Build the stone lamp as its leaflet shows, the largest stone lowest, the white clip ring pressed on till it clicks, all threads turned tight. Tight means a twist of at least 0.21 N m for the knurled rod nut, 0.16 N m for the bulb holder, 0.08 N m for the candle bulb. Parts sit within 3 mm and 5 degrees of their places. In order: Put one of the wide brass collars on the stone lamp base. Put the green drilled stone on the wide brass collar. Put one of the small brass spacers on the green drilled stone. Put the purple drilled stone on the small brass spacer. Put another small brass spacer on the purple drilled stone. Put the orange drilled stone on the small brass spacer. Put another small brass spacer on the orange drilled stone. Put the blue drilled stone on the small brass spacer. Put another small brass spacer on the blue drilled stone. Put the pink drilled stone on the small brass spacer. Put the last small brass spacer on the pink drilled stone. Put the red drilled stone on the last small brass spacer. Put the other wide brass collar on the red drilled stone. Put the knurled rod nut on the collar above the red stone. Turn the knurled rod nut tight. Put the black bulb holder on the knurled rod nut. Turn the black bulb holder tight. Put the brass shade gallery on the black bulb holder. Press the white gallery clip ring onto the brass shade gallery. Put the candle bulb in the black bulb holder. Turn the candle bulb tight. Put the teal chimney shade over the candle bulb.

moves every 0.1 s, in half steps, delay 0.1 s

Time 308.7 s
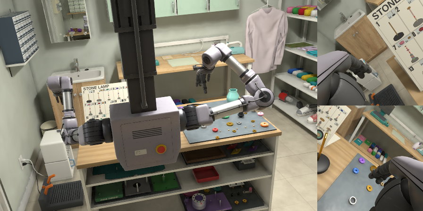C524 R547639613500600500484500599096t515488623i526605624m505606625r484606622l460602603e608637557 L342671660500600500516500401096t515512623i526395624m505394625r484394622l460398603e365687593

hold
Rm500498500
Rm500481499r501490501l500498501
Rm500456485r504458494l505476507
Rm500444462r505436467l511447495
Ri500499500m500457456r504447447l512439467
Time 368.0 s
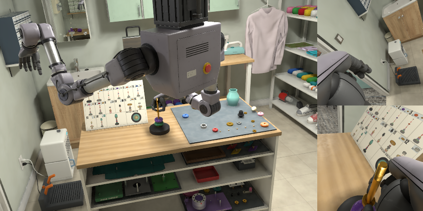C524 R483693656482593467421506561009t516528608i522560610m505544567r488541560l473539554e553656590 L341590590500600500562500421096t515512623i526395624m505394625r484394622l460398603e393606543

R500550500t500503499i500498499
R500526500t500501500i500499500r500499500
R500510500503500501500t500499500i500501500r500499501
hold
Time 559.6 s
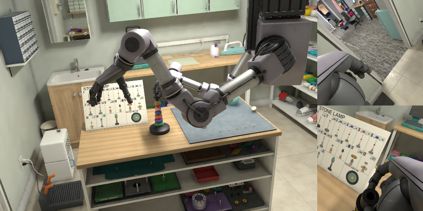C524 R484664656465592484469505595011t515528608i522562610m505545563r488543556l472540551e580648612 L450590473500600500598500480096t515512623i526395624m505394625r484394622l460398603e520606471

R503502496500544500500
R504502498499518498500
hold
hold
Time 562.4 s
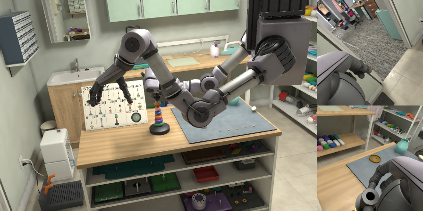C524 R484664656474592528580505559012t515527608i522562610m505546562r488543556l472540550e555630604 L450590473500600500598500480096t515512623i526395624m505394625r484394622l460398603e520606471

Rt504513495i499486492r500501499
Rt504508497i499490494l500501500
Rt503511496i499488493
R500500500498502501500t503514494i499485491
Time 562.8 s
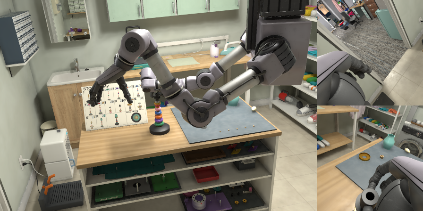C524 R485664656478592531587504549012t517527609i522562610m505546562r488544555l472541550e550624606 L450590473500600500598500480096t515512623i526395624m505394625r484394622l460398603e520606471

R499500498498514501500t503517493i499484490r500500501
R499500498500522500500t503519492i499482489
R499500498500516500500t503516493i499484490
Rt504518492i499482488
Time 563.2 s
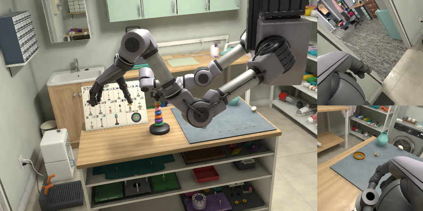C524 R485664656481592533592504539012t516527608i522562610m505546562r488544556l472541550e547621607 L450590473500600500598500480096t515512623i526395624m505394625r484394622l460398603e520606471

Rt504520491i498480487
Rl500499501
R501500497500500500500t503516494i499485491
Rt501505498i499494497l500500499
Rt500499500i500501500l500501499
hold
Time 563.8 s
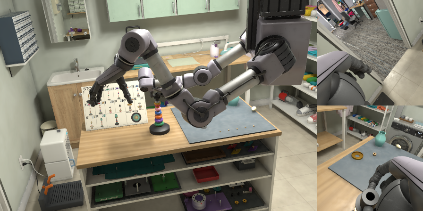C524 R485664656482592533592505538012t516527608i522562610m505546562r488544556l472540551e546620607 L450590473500600500598500480096t515512623i526395624m505394625r484394622l460398603e520606471

Rt500499500i500501500
Rt500499500i500501500
Rt500497500i500503500m500500501l500500501
Rt500494501i501507500m500499504r500498503l500498503
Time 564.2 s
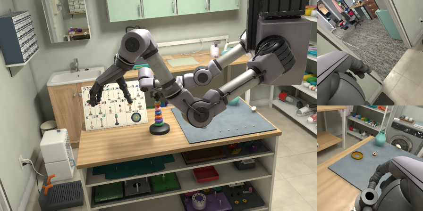C524 R485664656482593533592505538015t516525609i522564610m505546562r488544556l472541550e546620607 L450590473500600500598500480096t515512623i526395624m505394625r484394622l460398603e520606471

Rt500495499m500498507r500499505l501497505
Rt500499500i501503500m500498507r500499505l500498504
R499500503500494500500t500503499m500499507r500499505l500499505
R499500503500460500500m500500505r500499504l500499505
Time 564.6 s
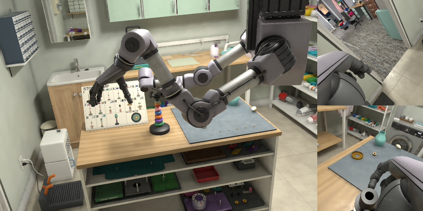C524 R485664656481593533592505539021t516520609i523570610m505543569r488542561l473539555e547620607 L450590473500600500598500480096t515512623i526395624m505394625r484394622l460398603e520606471

R502500504500422500500m500500504r500498504
R509502505500400500500r500499503
R506500508500390500500
R502500508502384499500
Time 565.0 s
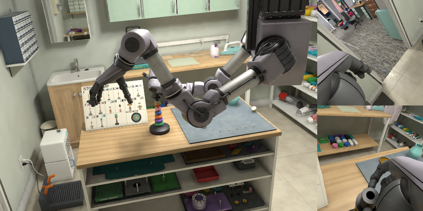C524 R484664656467593517557506582018t516523608i523570610m505543574r489540565l473537559e559634603 L450590473500600500598500480096t515512623i526395624m505394625r484394622l460398603e520606471

R500500509503382501500
R499498507501384502500
R497498508499384503500
R494498507499382503500
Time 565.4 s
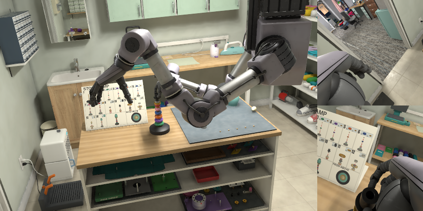C524 R484664656466593486475505597018t516523608i523570610m505543574r489540566l473537559e577647608 L450590473500600500598500480096t515512623i526395624m505394625r484394622l460398603e520606471

R494498505499384503500
R492496502499384503500
R494496501498384501500
R494498501498382501500
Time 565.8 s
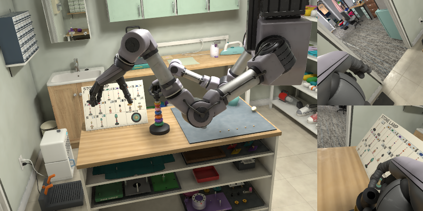C524 R484664656488593465411505545018t516523608i523570610m505543574r489540566l473537559e584646631 L450590473500600500598500480096t515512623i526395624m505394625r484394622l460398603e520606471

R491498500496386502500i500498499
R493496499496422502500t500504500i500495499
R497494499498468501500
Rt500499500i500495500
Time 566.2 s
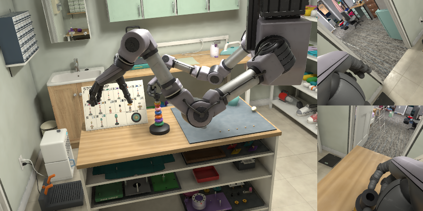C524 R483664656512593464402504479016t516524608i523567609m505543574r489540566l473537559e573633645 L450590473500600500598500480096t515512623i526395624m505394625r484394622l460398603e520606471

R500500500i500496500
Rt500498500i500501500
Rt500506498i500495497m500500499r500500499l500500499
Rt501515496i499488494m500500497r500500497l500500498
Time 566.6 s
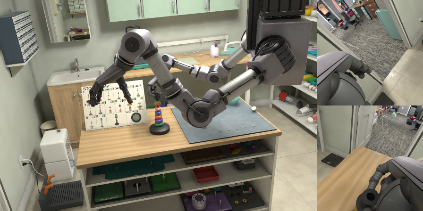C524 R484664656512593464402505478015t516523608i522564609m505543574r489540566l473537559e572632645 L450590473500600500598500480096t515512623i526395624m505394625r484394622l460398603e520606471

Rt502521492i499482490l500500497
Rm500500497r500500497
Rt503520492i499481490m500500497r500500497l500500498
R501500502500512500500m500500497l500500498
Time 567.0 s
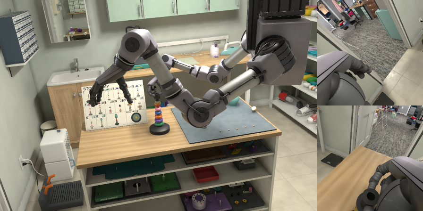C524 R484664656512593464402505479011t515527608i522563609m505543571r489540562l473538556e572632645 L450590473500600500598500480096t515512623i526395624m505394625r484394622l460398603e520606471

R503502501500526500500i498481489m500500497r500500497l500500498
R503502501500534500500m500500497r500501497l500500498
R503502501500536500500
R503502501500524500500t503520491m500500497r500501497l500501498
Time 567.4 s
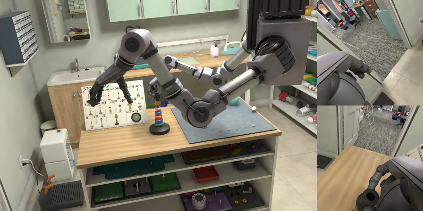C524 R484664656506593463400505497011t515527609i522563610m505543567r488541559l473538554e576636644 L450590473500600500598500480096t515512623i526395624m505394625r484394622l460398603e520606471

R503502501500510500500
hold
Rm500501498r500501499l500501499
R500502500500502500500
R503502501500526500500
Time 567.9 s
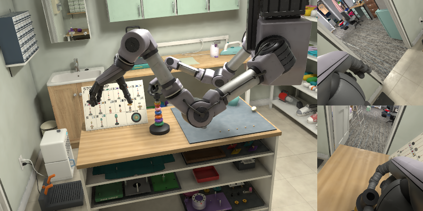C524 R484664656502593462400505505011t515527609i522563610m505544564r488542556l473539552e579638643 L450590473500600500598500480096t515512623i526395624m505394625r484394622l460398603e520606471

R504502500500552500500
R504502500500546500500l500501499
R503502501500522500500
hold
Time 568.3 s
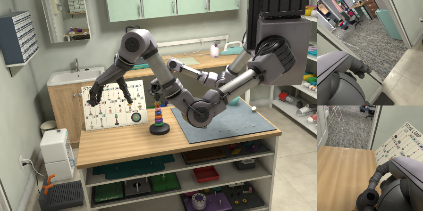C524 R484664656493593463405505529011t515527609i522563610m505544563r488542556l472539551e583642638 L450590473500600500598500480096t515512623i526395624m505394625r484394622l460398603e520606471

hold
R503502501500530500500
R504502500500556500500
R504502500500544500500
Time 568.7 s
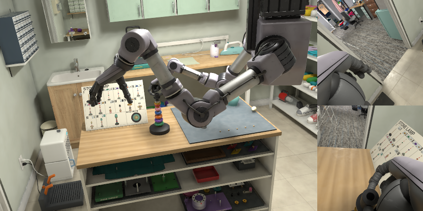C524 R484664656489593464408505540011t515527609i522563610m505544563r488542556l472540551e584644636 L450590473500600500598500480096t515512623i526395624m505394625r484394622l460398603e520606471

hold
hold
hold
R504502500500532500500
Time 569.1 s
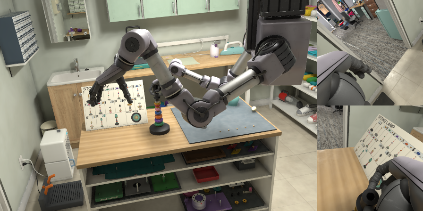C524 R484664656482592466418505557011t515527609i522563610m505544563r488542556l472540551e585646631 L450590473500600500598500480096t515512623i526395624m505394625r484394622l460398603e520606471

R506502499500558500500
R504502498500544500500
hold
hold
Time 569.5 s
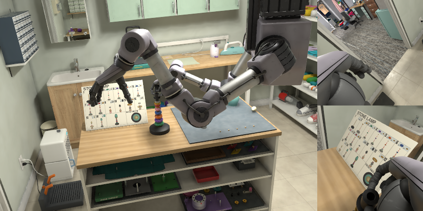C524 R484664656473592472436505576011t514528608i522563610m505544563r488542556l472540551e584648623 L450590473500600500598500480096t515512623i526395624m505394625r484394622l460398603e520606471

hold
R504504500502532499500
R506504499502558499500
R506502499500546500500
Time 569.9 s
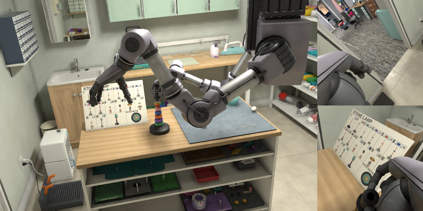C524 R484664656471592475443504582011t514527608i522563610m505545563r488542556l472540551e583648620 L450590473500600500598500480096t515512623i526395624m505394625r484394622l460398603e521606471

Rt507519491i499480486
hold
R504504503501502497500
hold
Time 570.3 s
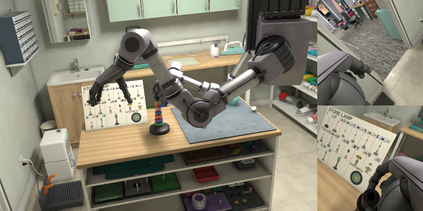C524 R484664656466592481460504591011t512528608i522563610m505544563r488542556l472540551e581648614 L450590473500600500598500480096t515512623i526395624m505394625r484394622l460398603e520606471

hold
R504504500500516500500
R504504498500530500500
R502502499500524500500
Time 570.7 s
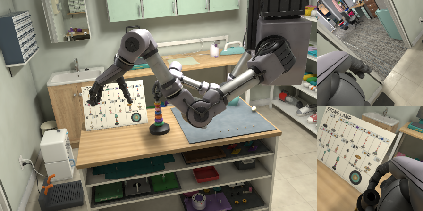C524 R484664656466592482463504593011t512528608i522563610m505545563r488542556l472540551e580648613 L450590473500600500598500480096t515512623i526395624m505394625r484394622l460398603e521606471

hold
hold
R502504499499518498500
R502504499499532498500t509519492
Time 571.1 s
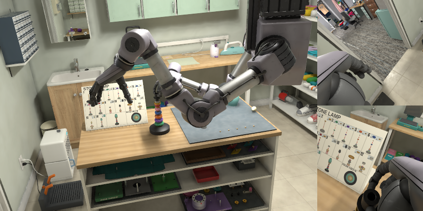C524 R484664656464592486472504596011t512528608i522563610m505545563r488542556l472540551e579648611 L450590473500600500598500480096t515512623i526395624m505394625r484394622l460398603e520606471

R502502499502524499500
hold
R504504500500504500500
hold
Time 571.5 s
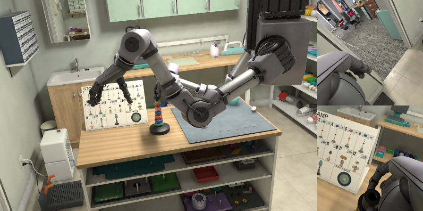C524 R483664656463592491486504599011t511528608i522563610m505544563r488542556l472540551e577647608 L450590473500600500598500480096t515512623i526395624m505394625r484394622l460398603e520606471

hold
R503502501499496498500t511519492
R503502501499490498500t508515495i499484490
Rt503505498i500494497
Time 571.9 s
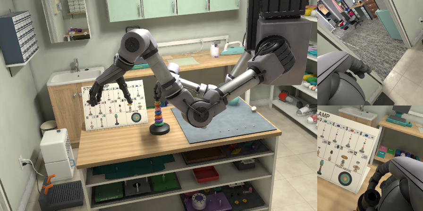C524 R483664656464592489483505598011t511528608i522563610m505544563r488542556l472540551e577647608 L450590473500600500598500480096t515512623i526395624m505394625r484394622l460398603e520606471

Rt499500500i500501500
Rt499499500
Rt499499500i500501500
Rt500498500i500501500
Rt500496500i500503499
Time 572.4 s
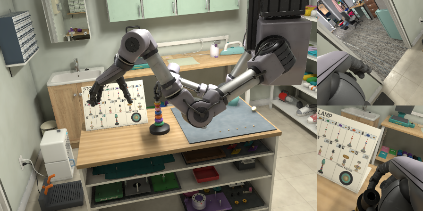C524 R484664656464593489481505598013t511527608i522565611m505544563r488542556l472540551e577647609 L450590473500600500598500480096t515512623i526395624m505394625r484394622l460398603e520606471

Rt502494500i501507499m500499503r500499503l500499502
Rt503496500i501507499m500500506r500498506l500499504
Rt503499501i500503500m500500506r500497507l500499504
R503498501t503501501m500500506r500499506l500499505
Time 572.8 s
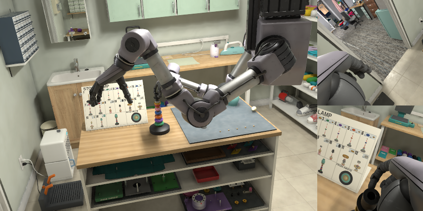C524 R484664656464593489482505598021t513521608i523572610m505544567r488541560l473539553e577647609 L450590473500600500598500480096t515512623i526395624m505394625r484394622l460398603e520606471

R520492506500506500500i500498500m500500505r500500504l500499504
R543488515500510500500t501498500i500502500m500499504r500500503l500499504
R560496534500504500500t501494500i501505500m500500503r500500502
R571510553500494500500t501491503i501509503
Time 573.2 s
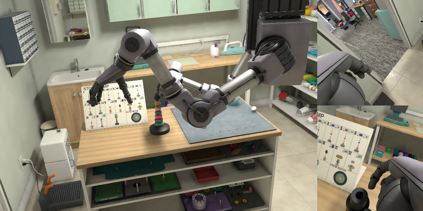C524 R490662658463592490486505599021t515521609i523572610m505543573r489540565l473538558e580648609 L450590473500600500598500480096t515512623i526395624m505394625r484394622l460398603e520606471

R579530574502486499500t500490507i501510507
R580546586500480500500t500489511i501511511
R579554593500478500500t500490512i501510512
R576552592501478502500t500488509i501510509
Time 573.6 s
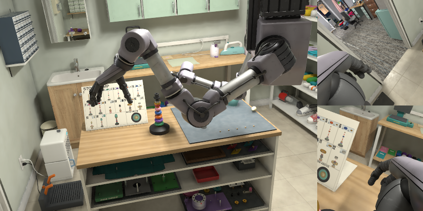C524 R506670674465593487475504597041t515509618i524585619m505544574r489540566l473538559e600652627 L450590473500600500598500480096t515512623i526395624m505394625r484394622l460398603e520606471

R578554591501478502500t500490505i501509504
R583556596500478500500t500491502i501508501
R581556597500478500500t500495500
R581556597501478502500
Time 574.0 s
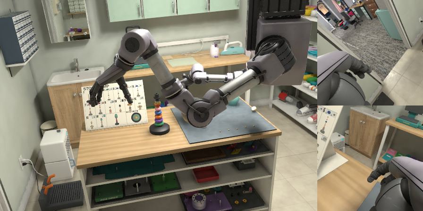C524 R523681694468593481459504591060t515496625i525597626m505544574r489540566l473538559e625642652 L450590473500600500598500480096t515512623i526395624m505394625r484394622l460398603e520606471

R580556595501480502500
R580556595501480502500
R581556597500478500500
R580554595500478500500
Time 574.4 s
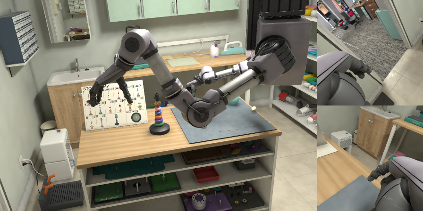C524 R540693713470592476445504584061t515495624i525599626m505544574r489540566l473538559e638627667 L450590473500600500598500480096t515512623i526395624m505394625r484394622l460398603e520606471

R572550588501482502500
R564544576503484501500
R550534559502486499500
R536524543500490500500
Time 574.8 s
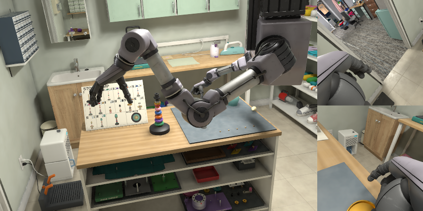C524 R555704731473592473434503575061t515495624i525598626m505544574r489540566l473538559e635621672 L450590473500600500598500480096t515512623i526395624m505394625r484394622l460398603e520606471

R519514522500494500500
hold
hold
hold
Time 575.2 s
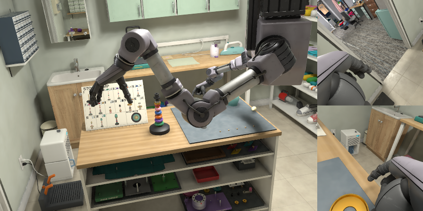C524 R559706735474592472432502573061t515495624i525599626m505544574r489540566l473538559e629621674 L450590473500600500598500480096t515512623i526395624m505394625r484394622l460398603e520606471

R494514492
R490528483
R485540478501500497500
R489542481
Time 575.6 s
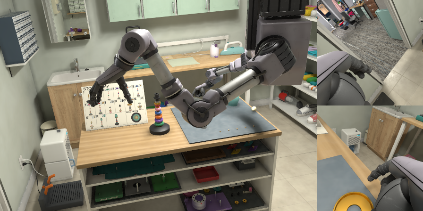C524 R557710733474592472432503573061t515495624i525598626m505544574r489540566l473538559e628623672 L450590473500600500598500480096t515512623i526395624m505394625r484394622l460398603e520606471

R491540486
R497534495t500502500i500498500
R497524499t500505500i500495500
R500512500t500505500
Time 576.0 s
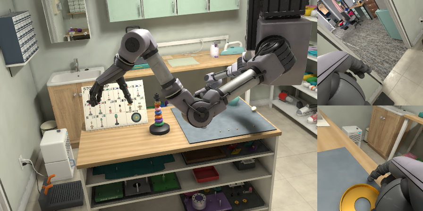C524 R556718731475593473432503573060t515496624i525597626m505544574r489540566l473538559e622628669 L450590473500600500598500480096t515512623i526395624m505394625r484394622l460398603e520606471

R501504502t500501500i500495500
Rt500499500i500495500
Ri499495499
Ri500495497
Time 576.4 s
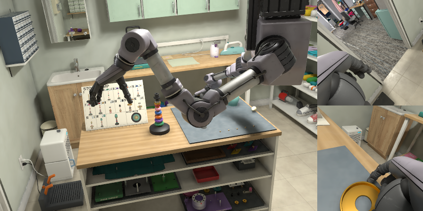C524 R556719731475593473432503573056t515497624i525592626m505544574r489540566l473538559e619629668 L450590473500600500598500480096t515512623i526395624m505394625r484394622l460398603e520606471

Ri500494494
Rt500504501i500497501
R500490500t500510501i500495503m500500498r500500498l500500499
R500468500t500515502i499491504m500500497r500500497l500500497
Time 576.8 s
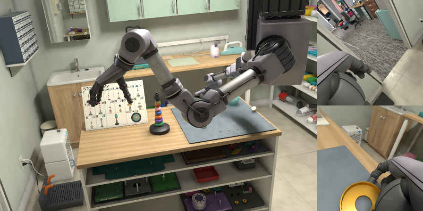C524 R556719731475593473432503573055t515496624i524588623m505544574r489540566l473538559e619629668 L450590473500600500598500480096t515512623i526395624m505394625r484394622l460398603e520606471

R493442494504492498500t500513501i499488501m500500497
R481424483506480495500t501511501i499487500m500500497r500500497
R464412466510468493500m500500497r500500497l500500498
R448400451515456489500i499487499m500500497l500500498
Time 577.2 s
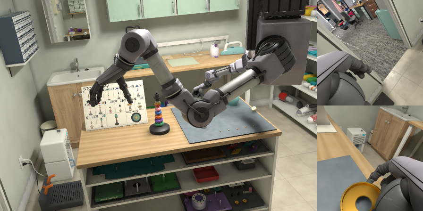C524 R553706728480594474425503566052t514499625i524588625m505544570r489540562l473538556e630624671 L450590473500600500598500480096t515512623i526395624m505394625r484394622l460398603e520606471

R442396443516452488500t502511501m500500497r500500497l500500498
R438398438517454490500m500500497l500501498
R440402438517458490500
R434402434518462492500t502512501i499489500m500500497r500501498l500501498
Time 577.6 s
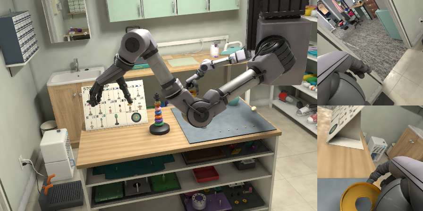C524 R542685716496598483408503539052t514499625i524588625m505544566r489540559l473538554e635613678 L450590473500600500598500480096t515512623i526395624m505394625r484394622l460398603e520606471

R433406432516470497500
R431410428512480503500
R431418428509488509500t502512501m500501498r500501498l500501499
R428426426506494513500
